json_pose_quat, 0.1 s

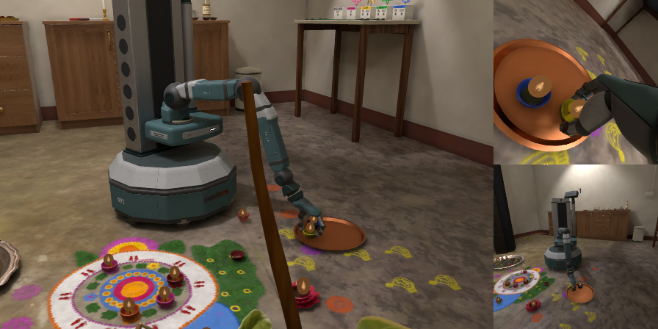R 650 139 33, 0 0 -100, 98 20 0, 52, tips 15 13 124, 21 79 125, 4 81 125. Base. Camera 1453 -1146 815, -63 71 -32, 75 66 0
{"arm": {"position": [0.650, 0.139, 0.033], "rotation": [0.001, -0.632, -0.775, -0.001], "gripper": 0.052, "thumb": [0.015, 0.013, 0.124], "index": [0.021, 0.079, 0.125], "middle": [0.004, 0.081, 0.125]}, "base": [0.000, 0.000, 0.000]}

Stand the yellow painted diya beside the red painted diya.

{"arm": {"rotation": [0.000, -0.633, -0.774, 0.000], "gripper": 0.034, "thumb": [0.015, 0.024, 0.123], "index": [0.021, 0.072, 0.124], "middle": [0.004, 0.077, 0.124]}}
